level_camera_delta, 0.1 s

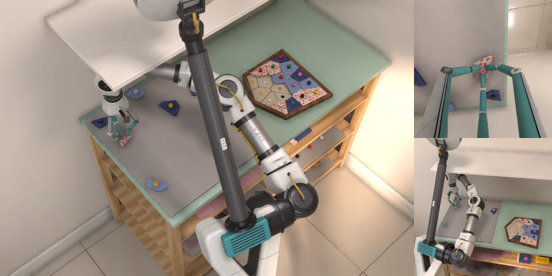R -289 1412 1024, 0 100 0, -100 0 -6, 11, tips 0 -11 199, 10 6 199, -11 7 199. Base. Camera 1445, 0 81 58, 100 0 0

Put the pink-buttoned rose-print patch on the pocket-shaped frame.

R525478510500495500489t500506498i493496497m508495497 B500500500
